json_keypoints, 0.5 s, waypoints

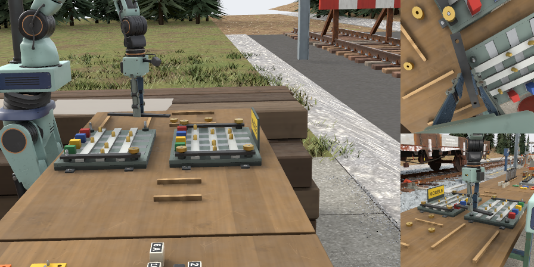R 389 -154 88, 0 0 -100, -25 -97 0, 23. Base. Camera 574 -1971 439, 1 97 -24, 100 -2 -2
{"arm": {"points": [389.0, -153.9, 207.6, 394.7, -133.2, 87.5, 384.0, -175.2, 87.6]}, "base": [0.0, 0.0, 0.000]}

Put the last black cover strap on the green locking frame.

{"arm": {"points": [318.6, -187.4, 205.4, 317.7, -170.6, 85.4, 316.8, -204.2, 85.4]}, "base": [0.1, 0.0, 0.000]}
